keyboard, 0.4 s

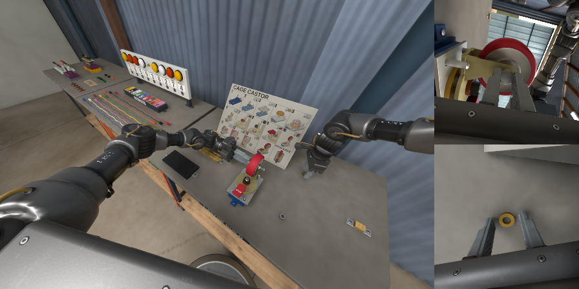R 416 577 379, 0 100 0, 30 0 95, 38. L 128 485 376, 78 0 -62, 0 -100 0, 18. Base. Camera 596, 0 72 70, 100 0 0

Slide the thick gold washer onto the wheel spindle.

R> f4 L> x8
